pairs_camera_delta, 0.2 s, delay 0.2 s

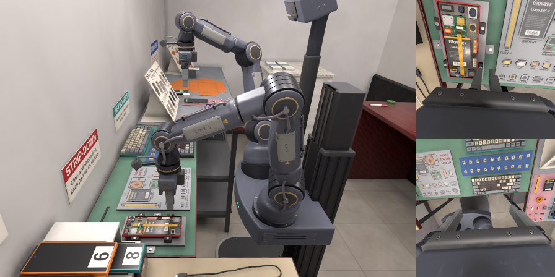R -92 -240 1119, -3 90 44, -4 -44 90, 110. L -115 197 828, -1 90 44, -3 -44 90, 15. Base. Camera 604, 3 -90 -44

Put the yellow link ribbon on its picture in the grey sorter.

R: position x=+0 y=+0 z=+0 rotation rx=+0.0 ry=+0.0 rz=+0.1 | L: position x=+17 y=+23 z=-52 rotation rx=+0.0 ry=+0.7 rz=-1.5 | base forward=+0 left=+0 turn_left=+0.0
